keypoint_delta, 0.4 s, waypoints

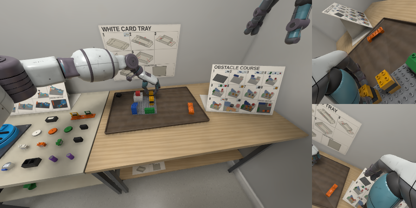R 310 38 346, 0 100 0, 3 0 100, 119, tips 21 -14 152, 30 130 154, 6 130 155. L -35 430 622, 0 98 19, -100 1 -7, 26, tips 22 -34 153, 30 -80 155, 6 -81 154. Base. Head 2 41. Camera 506, 0 66 75, 100 0 0

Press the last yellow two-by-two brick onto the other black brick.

R500500500t500500500 L502505502515499500485499498t503475492i500516495m500509497 B500500500
